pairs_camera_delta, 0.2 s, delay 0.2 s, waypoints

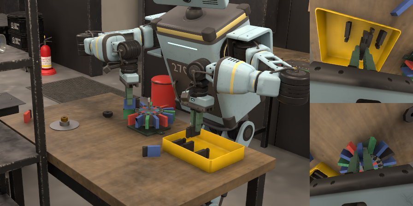R -103 -7 1745, -2 95 32, -32 -31 89, 11. L 144 85 1540, -2 95 32, -67 -25 70, 11. Base. Camera 682, 2 -95 -32

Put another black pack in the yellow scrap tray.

R: position x=-1 y=-1 z=+0 rotation rx=+0.0 ry=-0.1 rz=+0.0 grip=-11 | L: position x=+5 y=+18 z=-6 rotation rx=-0.3 ry=+0.6 rz=+0.2 grip=-11 | base forward=+0 left=+0 turn_left=+0.0
